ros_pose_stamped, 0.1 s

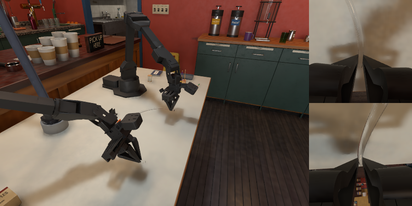R 435 -12 44, 64 16 -75, -20 98 4, 6. L 406 329 42, 5 1 -100, 0 100 1, 6. Camera 658 -338 474, -40 77 -50, 88 47 1
right_pose: {position: {x: 0.4353, y: -0.0118, z: 0.0442}, orientation: {x: -0.088, y: 0.932, z: 0.053, w: 0.348}}
right_gripper: {position: 0.0059}
left_pose: {position: {x: 0.4064, y: 0.3294, z: 0.0421}, orientation: {x: -0.002, y: 1.000, z: 0.004, w: 0.026}}
left_gripper: {position: 0.0061}

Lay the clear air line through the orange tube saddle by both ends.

right_pose: {position: {x: 0.4354, y: -0.0105, z: 0.0245}, orientation: {x: -0.091, y: 0.932, z: 0.054, w: 0.347}}
right_gripper: {position: 0.0000}
left_pose: {position: {x: 0.4078, y: 0.3306, z: 0.0223}, orientation: {x: -0.001, y: 1.000, z: 0.004, w: 0.026}}
left_gripper: {position: 0.0000}
